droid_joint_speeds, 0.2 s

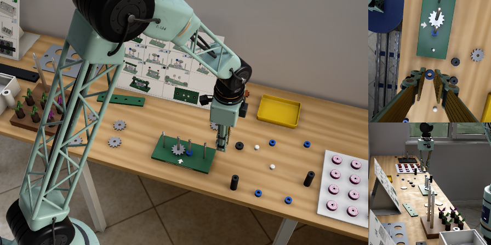R joints 37 23 119 0 37 53, 528 -377 143, 1 -1 -100, 100 0 1, 22. Torso joints 19. Base. Camera -313 -502 1265, 61 19 -77, 31 -95 1

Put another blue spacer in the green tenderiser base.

[-0.31, -0.19, 0.24, 0.00, -0.05, 0.30, 0.94, 0.000, 0.000, 0.000, 0.00]
